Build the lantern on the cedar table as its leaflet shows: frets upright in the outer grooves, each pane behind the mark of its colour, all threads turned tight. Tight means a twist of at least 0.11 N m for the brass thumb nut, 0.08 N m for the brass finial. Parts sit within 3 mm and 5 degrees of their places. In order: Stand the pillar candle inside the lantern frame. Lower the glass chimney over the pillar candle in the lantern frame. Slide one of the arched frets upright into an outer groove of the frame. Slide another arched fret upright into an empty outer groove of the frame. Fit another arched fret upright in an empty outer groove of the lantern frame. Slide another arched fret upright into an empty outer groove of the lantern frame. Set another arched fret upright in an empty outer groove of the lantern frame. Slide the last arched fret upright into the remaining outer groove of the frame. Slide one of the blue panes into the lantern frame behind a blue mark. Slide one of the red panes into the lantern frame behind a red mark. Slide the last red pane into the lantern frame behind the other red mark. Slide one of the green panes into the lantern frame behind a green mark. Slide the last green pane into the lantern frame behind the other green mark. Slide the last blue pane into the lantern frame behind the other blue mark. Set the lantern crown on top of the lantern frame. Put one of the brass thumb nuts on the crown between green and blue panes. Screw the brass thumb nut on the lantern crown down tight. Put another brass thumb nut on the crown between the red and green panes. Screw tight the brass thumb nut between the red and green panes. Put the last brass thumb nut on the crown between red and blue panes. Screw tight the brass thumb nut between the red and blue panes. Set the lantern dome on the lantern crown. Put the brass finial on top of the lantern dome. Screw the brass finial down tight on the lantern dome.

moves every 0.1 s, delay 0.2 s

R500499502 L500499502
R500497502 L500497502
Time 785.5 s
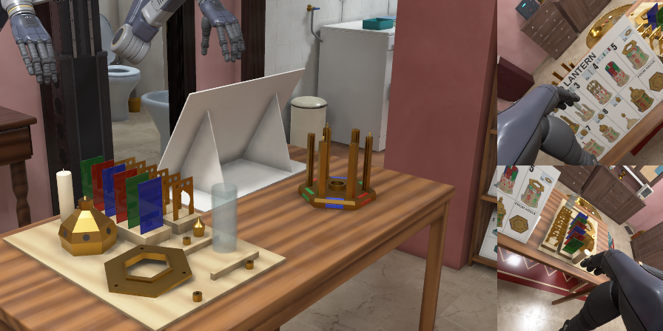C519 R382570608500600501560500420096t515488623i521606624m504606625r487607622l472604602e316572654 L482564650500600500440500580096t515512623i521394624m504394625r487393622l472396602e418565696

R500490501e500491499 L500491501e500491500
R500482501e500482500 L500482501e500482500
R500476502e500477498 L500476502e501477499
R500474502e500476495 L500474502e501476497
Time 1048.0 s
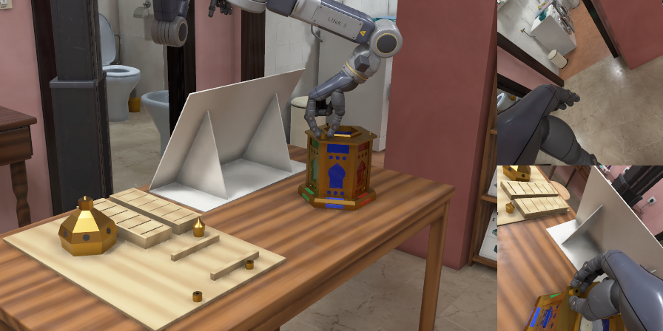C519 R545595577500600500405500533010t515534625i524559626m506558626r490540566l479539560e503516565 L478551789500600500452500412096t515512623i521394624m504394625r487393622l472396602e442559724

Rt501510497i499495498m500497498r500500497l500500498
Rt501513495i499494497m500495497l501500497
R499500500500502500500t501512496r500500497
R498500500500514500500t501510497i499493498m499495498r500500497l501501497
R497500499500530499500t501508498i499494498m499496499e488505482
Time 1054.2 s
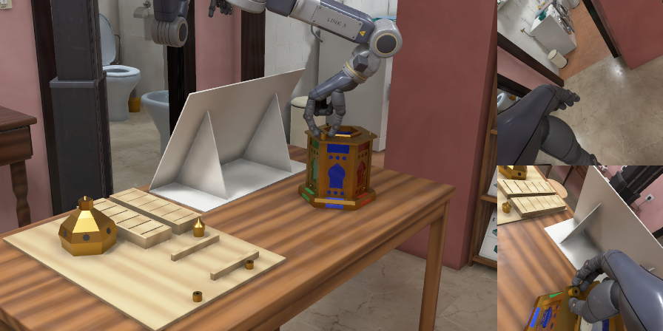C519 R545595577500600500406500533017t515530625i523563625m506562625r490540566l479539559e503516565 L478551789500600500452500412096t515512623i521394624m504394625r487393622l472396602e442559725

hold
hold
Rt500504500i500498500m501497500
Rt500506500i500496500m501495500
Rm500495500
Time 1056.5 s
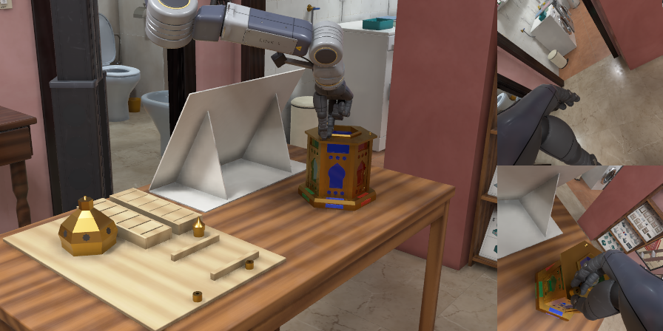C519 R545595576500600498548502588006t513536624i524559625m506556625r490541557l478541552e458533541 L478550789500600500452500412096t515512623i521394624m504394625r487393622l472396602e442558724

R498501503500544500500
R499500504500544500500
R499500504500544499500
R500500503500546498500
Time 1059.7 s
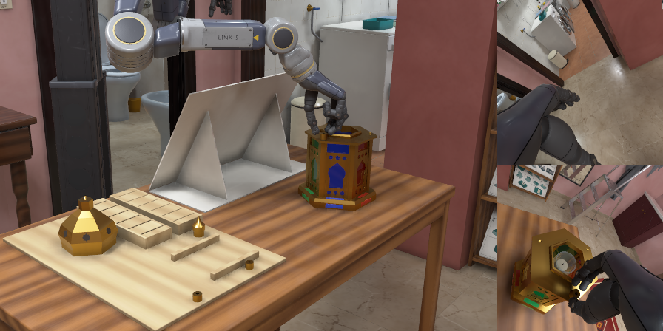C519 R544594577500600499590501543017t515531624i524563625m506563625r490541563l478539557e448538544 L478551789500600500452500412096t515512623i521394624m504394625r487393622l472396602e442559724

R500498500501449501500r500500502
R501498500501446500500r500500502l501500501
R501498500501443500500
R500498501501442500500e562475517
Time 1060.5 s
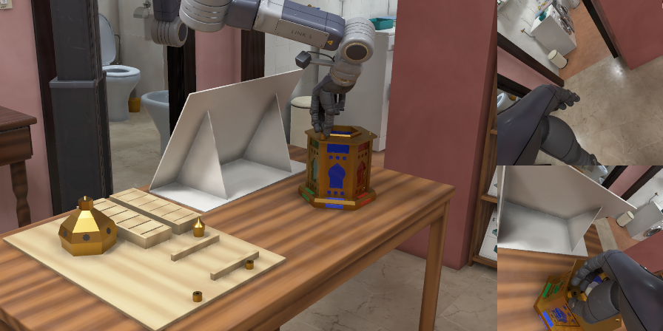C519 R545593577501600500453500588017t515531624i524563625m506563625r490541566l479539559e491520552 L478551789500600500452500412096t515512623i521394624m504394625r487393622l472396602e442559724

R499504500500460501500
R499504498499475500500
R498502499499488500500
hold
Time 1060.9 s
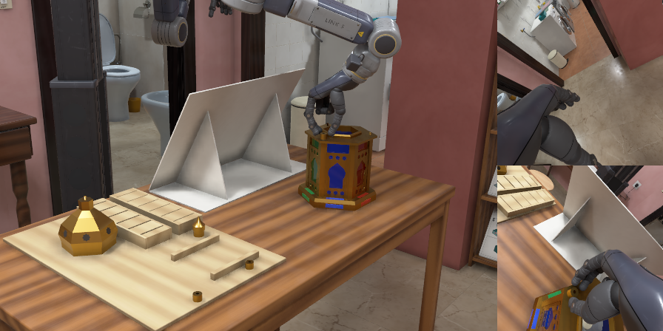C519 R545595577500600500408499538017t515531624i524563625m506563625r490541566l479539559e502516564 L478551789500600500452500412096t515512623i521394624m504394625r487393622l472396602e442559724

hold
hold
R499500500
Rt500502500i500497500m500497500
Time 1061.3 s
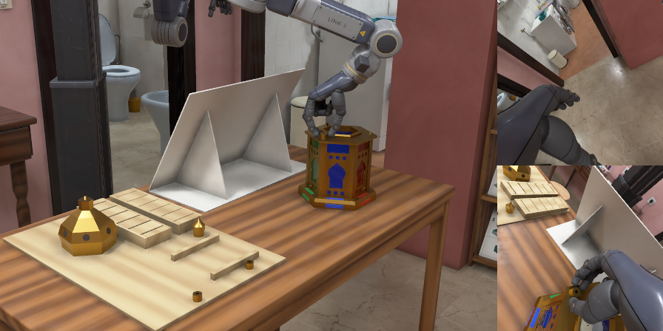C519 R545595577500600500405500532017t515531624i524563625m506563625r490541566l479539559e503516565 L478551789500600500452500412096t515512623i521394624m504394625r487393622l472396602e442559725

Rt500504500i500495500m500496500
Rm500496500
Rt500504500i500495500m500496500
Rt500499500i499500500m500496500
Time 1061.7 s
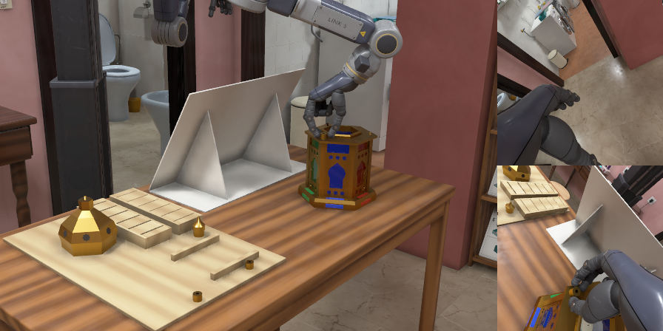C519 R545595577500600500405500533012t515533624i524560626m507560625r490541566l479539559e503516565 L478551789500600500452500412096t515512623i521394624m504394625r487393622l472396602e442559725

Rm500495500
Rt500503499i499497499m500499499
Rt501508498i499494498m499498498r500500498l500500499
R499500499500502499500t501509498m499498498r500500497l500500497
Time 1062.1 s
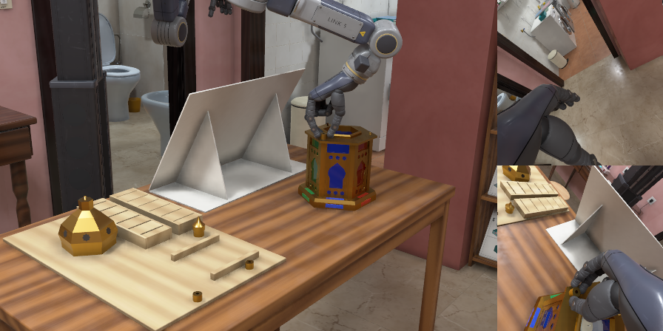C519 R545595577500600500405500533010t515533624i524559626m507557625r490541566l479539559e503516565 L478551789500600500452500412096t515512623i521394624m504394625r487393622l472396602e442559725

R499500499500514499500
R499500500500530500500i499495499m500497499r500500497
R498500500500543500500r500500497l501501498e478508475
R498500499500551499500i499494498l501501498
R498500499501555499500t502508498i499494498m500497499r500500497l500501498
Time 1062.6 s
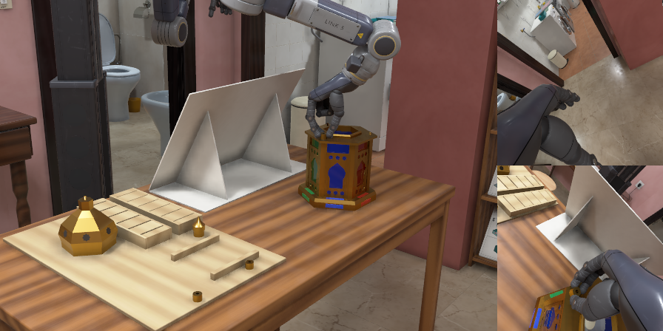C519 R545595577500600499420500560008t514535624i524559626m506557625r490540562l479539556e497518558 L478551789500600500452500412096t515512623i521394624m504394625r487393622l472396602e442559724

R498500500501556499500t502510497i499493498l500500498e448520468
R497501500500556499500t503511497m500496498r500500497l500500498
R497501500500555499500l500501498e442521481
R498501500500554500500r499501498l500501498
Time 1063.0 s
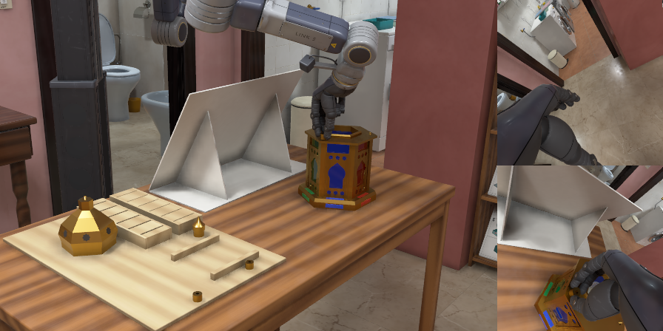C519 R545595576500600499489501599007t513535624i524558626m506557625r490540559l479540554e475527544 L478551789500600500452500412096t515512623i521394624m504394625r487393622l472396602e442559724

R497501501500553500500
R497501501500550499500e457515501
R498501502500546499500t504510497r500501499l500501499
R498501502500543499500
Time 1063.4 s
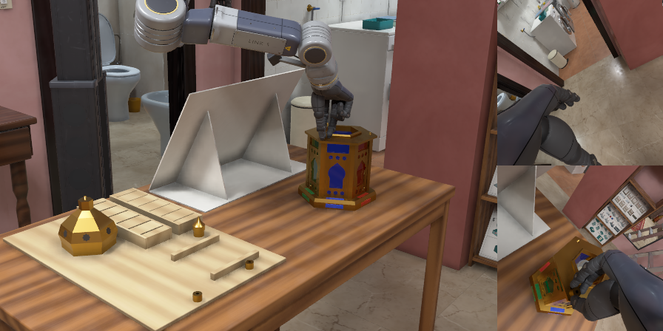C519 R545595576499600499564501577007t513535624i524558626m506557625r490541557l478541551e454534542 L478551789500600500452500412096t515512623i521394624m504394625r487393622l472396602e442559725

R498501503500543499500
R499501503499543500500t505510497i498493497m500496499r500502499
R499500503499546500500
R499500502499549499500
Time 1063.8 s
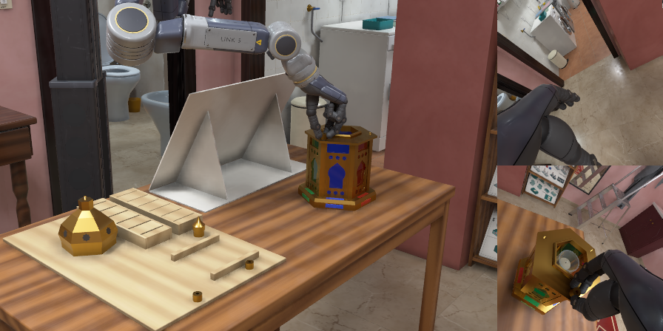C519 R545595576500600500598500521007t513535624i524558626m506557625r490542556l478542551e444544551 L478551789500600500452500412096t515512623i521394624m504394625r487393622l472396602e442559724

R500500502499552500500e511528550
R500500502499554500500
R500500502499555500500e539503517
R500500502499555500500
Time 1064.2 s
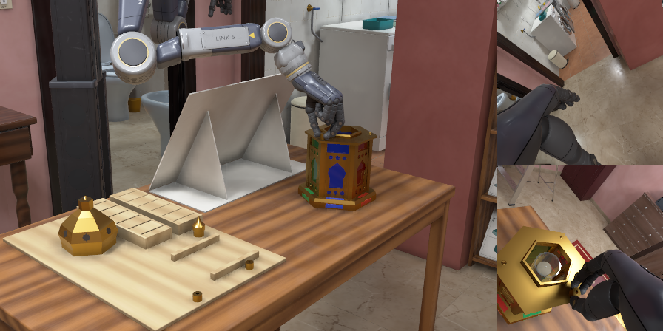C519 R545595576500600501586501449007t514534624i524557625m506556625r490543556l478542551e448556571 L478551789500600500452500412096t515512623i521394624m504394625r487393622l472396602e442559725

R501500502499552500500
R501499502499545500500e546488507
R500499502499531500500
R500499501499514500500
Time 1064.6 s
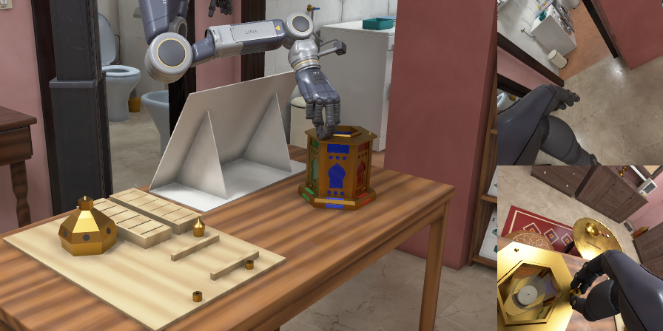C519 R545596577500600501524500403007t514535624i524557625m506557625r490543556l478542551e467553574 L478551789500600500452500412096t515512623i521394624m504394625r487393622l472396602e442559724

hold
hold
R501499501
Rt502506498i499496499m500498499
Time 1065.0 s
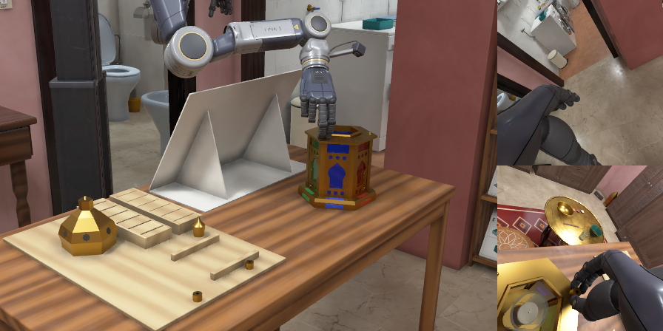C519 R545596577501600500503500400007t514535624i524558625m506557625r490543556l478542551e471552575 L478551789500600500452500412096t515512623i521394624m504394625r487393622l472396602e442559724

R501499501500498501500t499500500i500499500m500499500
R501498501500494501500t500498500i500501500m500501500
R500495501499487500500t500497500i500503500m500503500
R500494501499472500500t501497500m500503500
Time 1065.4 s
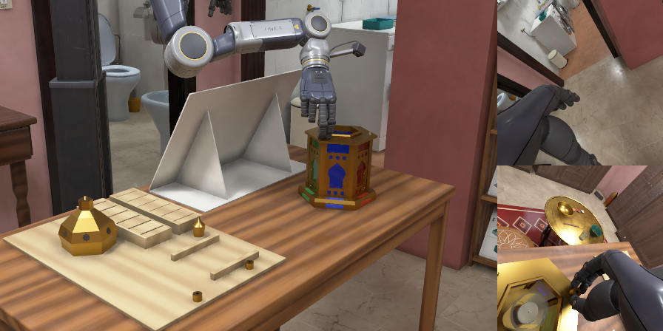C519 R545595577500600500505500400009t513534624i524559626m506558626r490543556l478542551e471552575 L478551789500600500452500412096t515512623i521394624m504394625r487393622l472396602e442559724

R498495500500455501500i500503500m500502499e460509490
R497497500500445501500t500499500e450509491
R497498500500443500500m500502500r500499502l500499501
R498499500500444500500t501500500i500501500r500498504l500499503e461500489
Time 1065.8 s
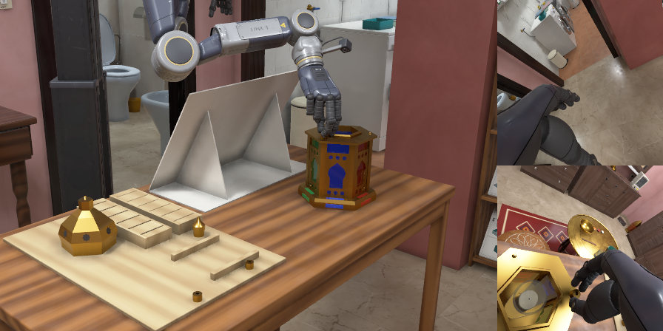C519 R545594577499600500553500415015t514531624i524562626m506561625r490543556l478542551e455555571 L478551789500600500452500412096t515512623i521394624m504394625r487393622l472396602e442559724

R499500500500445500500r500496505l501498506e475488470
R499501499500447500500r500498506l500499504
R499501498500449500500r500500504
R498501498501451500500r500501503l500500502
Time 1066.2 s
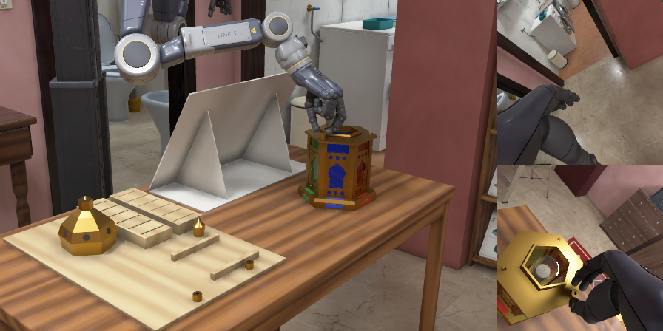C519 R545593577500600499598500482016t515531624i524563625m506563625r490540560l478540555e444551560 L478551789500600500452500412096t515512623i521394624m504394625r487393622l472396602e442559724

R498500498501453501500r500500502
R499500498501454501500r500500502
R500499499501452501500r500500502l500500501
R500498500501449500500l500500501
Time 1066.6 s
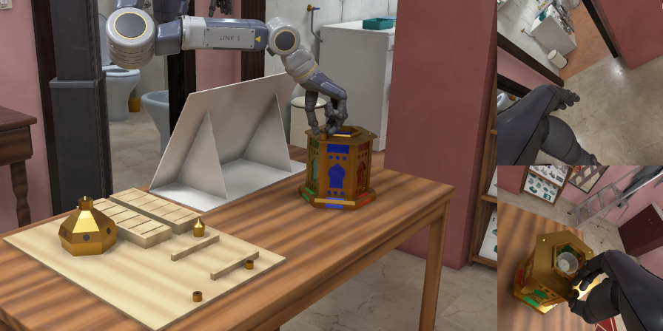C519 R544594577499600499586501551017t515531624i524563625m506563625r490540564l478540557e450536543 L478551789500600500452500412096t515512623i521394624m504394625r487393622l472396602e442559724

R500498500501447500500
R500499500500444500500
R500499501500442500500l501499501e562476514
R500498501500441501500
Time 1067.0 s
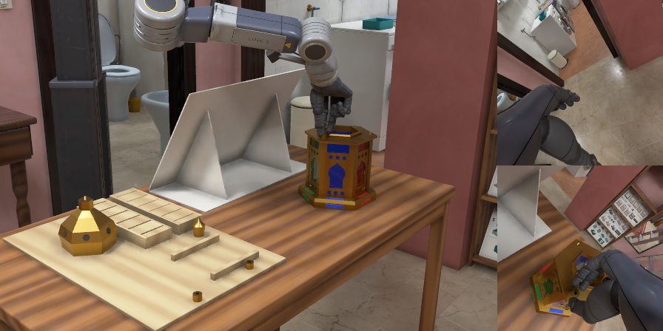C519 R545594576500600499526501596017t515531624i524563625m506563625r490541566l478540558e470528542 L478551789500600500452500412096t515512623i521394624m504394625r487393622l472396602e442559724

R500498500500441501500
R500500501500441500500
R499502501500443500500e544483540
R499503500499454501500
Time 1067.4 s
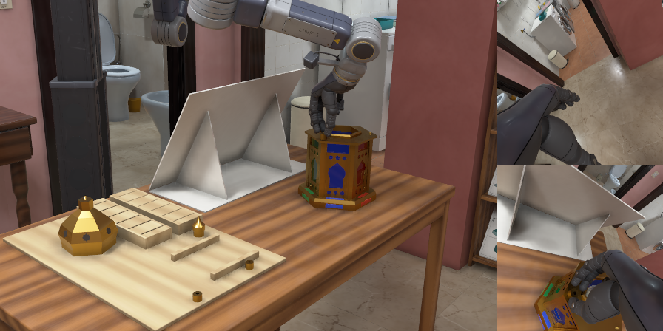C519 R545594577500600500442500582017t515531624i524563625m506563625r490541566l479539559e494519555 L478551789500600500452500412096t515512623i521394624m504394625r487393622l472396602e442559724

R499504499499468501500
R498503499499483500500
hold
hold
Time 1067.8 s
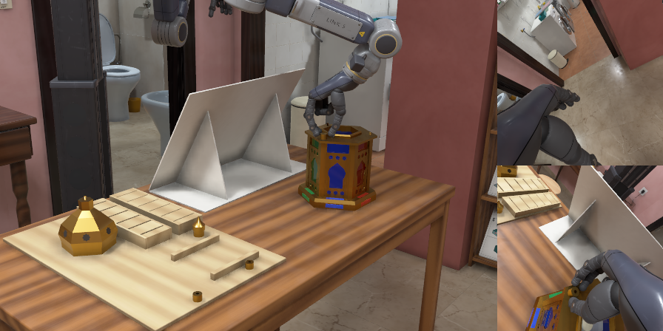C519 R545595577500600500406500534017t515531624i524563625m506563625r490541566l479539559e503516565 L478551789500600500452500412096t515512623i521394624m504394625r487393622l472396602e442559724

hold
hold
hold
Rt500504500i500495500m500495500
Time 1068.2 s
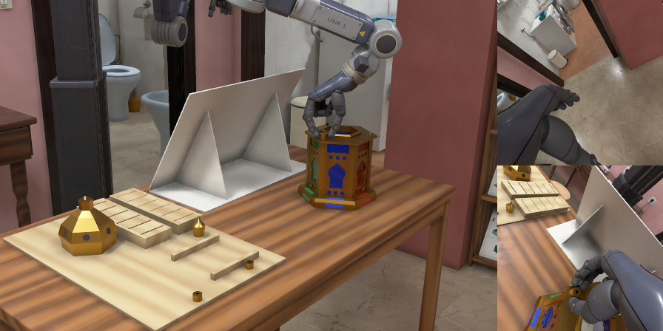C519 R545595577500600499405500533017t515531624i524563625m506563625r490541566l479539559e503516565 L478551789500600500452500412096t515512623i521394624m504394625r487393622l472396602e442559724

hold
Rt500504500i500494500m500495500
Rt500499500i500496500m500494500
Ri500499500m500497500
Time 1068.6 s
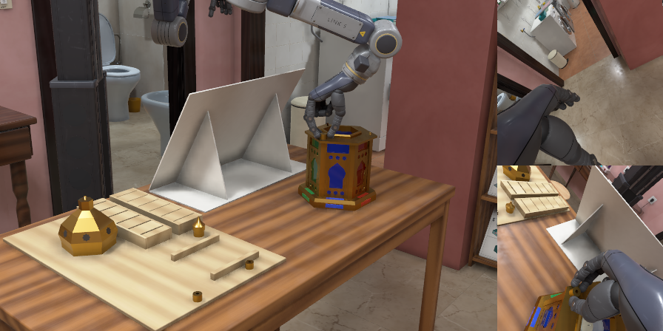C519 R545595577500600499405500533010t515534624i524559626m506559626r490541566l479539559e503516565 L478551789500600500452500412096t515512623i521394624m504394625r487393622l472396602e442559724

Rt500505499i499497499m500498499
Rt501509498i499495498m500497497r500500497l500500498
hold
R499500500500508500500t501508498i499494498m500495498r500500497l501500497
R499500500500524500500r500500497
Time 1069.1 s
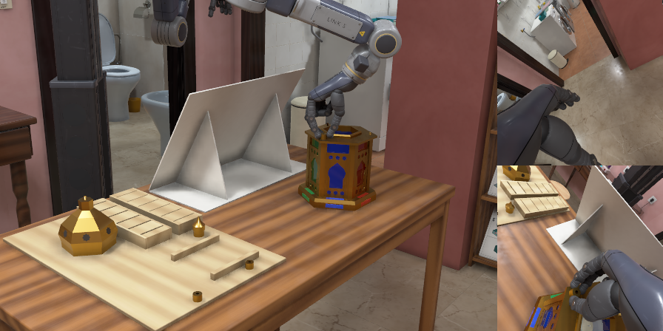C519 R545595577500600499406500533008t515534624i524558626m506557625r490541565l479539558e503516565 L478551789500600500452500412096t515512623i521394624m504394625r487393622l472396602e442559724

R498500500500538499500r500500497l501501498
R498500499501548499500t501508498r500500497l500500498e470510467
R498500499501554499500t501510497i498494498r500500497l500500498
R498500500500556500500t501511497m499495498l500500498
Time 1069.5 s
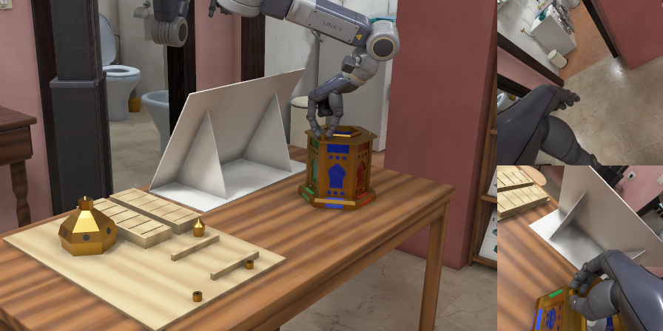C519 R545595577500600499427501568007t515534624i524557626m507556625r490541561l479540555e495520556 L478551789500600500452500412096t515512623i521394624m504394625r487393622l472396602e442559724

R498500500500556500500t502512497r500501497l500501498e446521472
R498500500500555499500l500501498
R498501500500555499500i499494498e443521486
R498501501500554499500r499501499l500501499
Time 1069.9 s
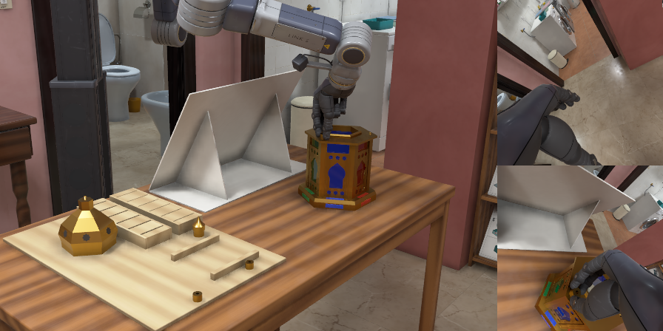C519 R545595576499600499501501600006t514535624i524557626m506556625r490541558l479540553e472528543 L478551789500600500452500412096t515512623i521394624m504394625r487393622l472396602e442559725

R498501501500551499500
R498501501500547499500e464513504
R498501501500544500500t504511496r500501499
R499501502500543500500
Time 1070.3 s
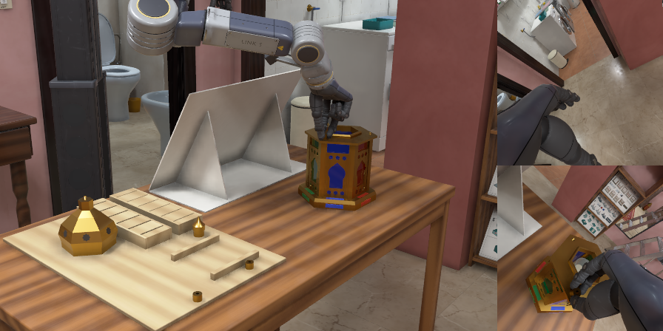C519 R545595576500600499572501569006t513535624i524556626m506556625r490542557l478541551e452535542 L478551789500600500452500412096t515512623i521394624m504394625r487393622l472396602e442559725

R499501502500543499500
R499500502500545499500
R499500502499548500500
R500500502499551501500
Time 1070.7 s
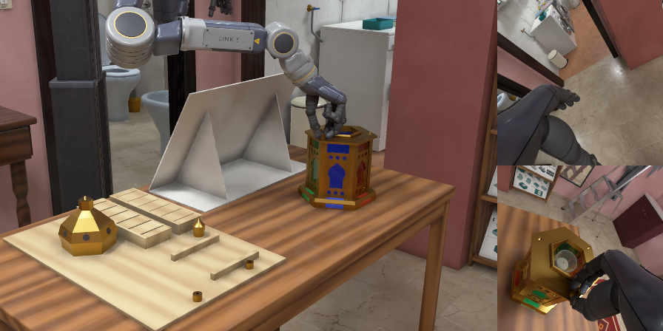C519 R545595577500600501599500511006t514535624i524556625m506556625r490543556l478541551e443547554 L478551789500600500452500412096t515512623i521394624m504394625r487393622l472396602e442559724

R500500502499553501500e521520540
R499500502499555500500
R499500501499556500500e546497509
R500500501499554500500
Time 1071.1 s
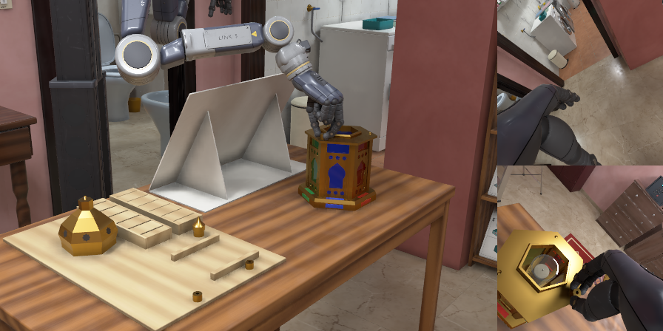C519 R545595577500600501579501439006t514534624i524556625m506556625r490543556l478541551e451556572 L478551789500600500452500412096t515512623i521394624m504394625r487393622l472396602e442559725

R500499501498547500500
R500499502499538501500
R500499502499521501500
R500499501499507501500
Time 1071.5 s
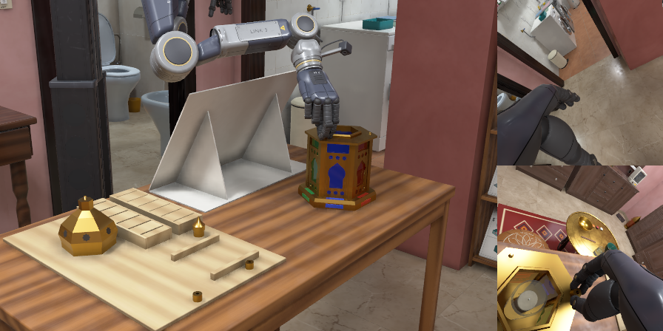C519 R545596577501600500516500401006t514535624i524556625m506556625r490543556l478541551e469553575 L478551789500600500452500412096t515512623i521394624m504394625r487393622l472396602e442559725

R500499501
Rt505511497
R500499501t504508498i499496499m500496498
R500499501500498500500t501502500i500499500m500499500
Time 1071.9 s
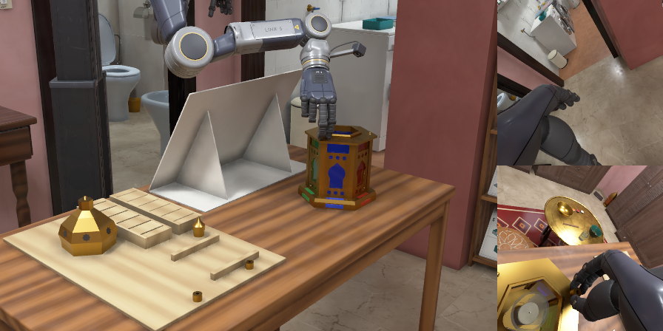C519 R545596577500600500503500400006t514535624i524556626m506557626r490543556l478541551e471552575 L478551789500600500452500412096t515512623i521394624m504394625r487393622l472396602e442559725

R500498501500496500500t500499500i500501500m500501500
R500496501500490501500t500498500i500502500m500502500e495500494
R500495501500480501500t500496499i500503499m500503499e486502491
R499495500500462501500i500503499m500502499e467508491
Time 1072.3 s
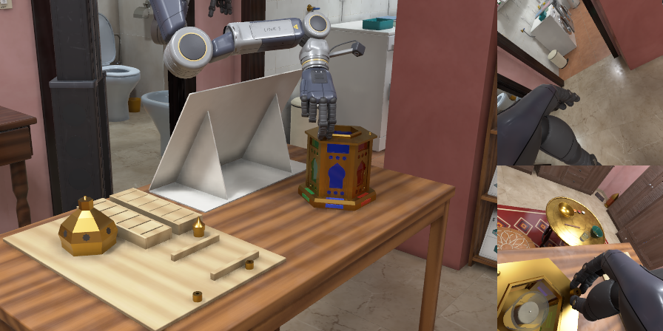C519 R545595577501600500507500400009t514534624i524558626m506559626r490543556l478541551e470552574 L478551789500600500452500412096t515512623i521394624m504394625r487393622l472396602e442559725

R497496500499448501500t500498500i500503500m500501499e452511493
R497498500499443500500i500503500m500503500r500500501l500500501e449509496
R498499500500443500500m500502500r500500503
R498500499500445500500t501500501r500499503l501498505e470493479
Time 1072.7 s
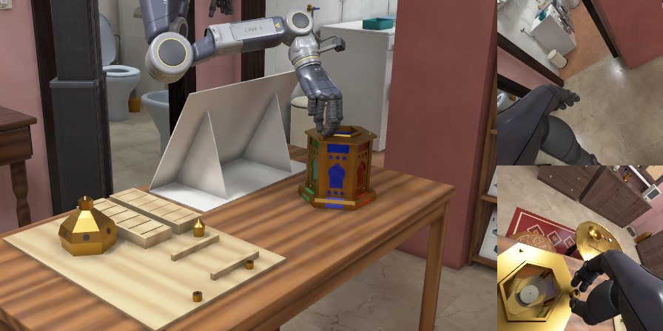C519 R545593577500600500563500422015t514531624i524561625m506561625r490543556l478541551e452556571 L478551789500600500452500412096t515512623i521394624m504394625r487393622l472396602e442559725

R499500499500446500500m501500500r500498507l500499503
R498501498500448501500l501497504
R498502498500451501500r500500504l501498503
R498501498501453501500r500500502l501499503
